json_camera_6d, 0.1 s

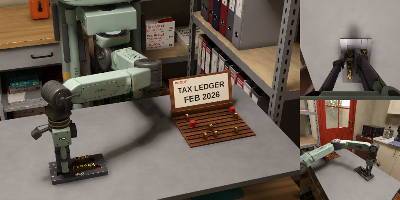R -267 200 1515, 1 88 48, -28 -46 84, 23. Base. Camera 998, 0 -86 -51
{"arm": {"position": [-0.267, 0.200, 1.515], "rotation": [-0.959, 0.143, -0.246, -0.285, -0.461, 0.840], "gripper": 0.023}, "base": [0.000, 0.000, 0.000]}

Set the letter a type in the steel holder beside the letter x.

{"arm": {"position": [-0.250, 0.174, 1.517], "rotation": [-0.959, 0.143, -0.246, -0.285, -0.462, 0.840], "gripper": 0.023}, "base": [0.000, 0.000, 0.000]}
